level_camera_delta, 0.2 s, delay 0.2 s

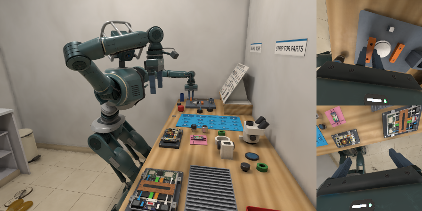R -13 152 765, 0 100 0, -24 0 -97, 110. L 270 418 1569, -1 100 0, 98 1 -19, 17. Base. Camera 484, -1 29 96, 100 5 0

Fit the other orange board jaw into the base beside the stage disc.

R500500500 L496506498499500500483 B500500500
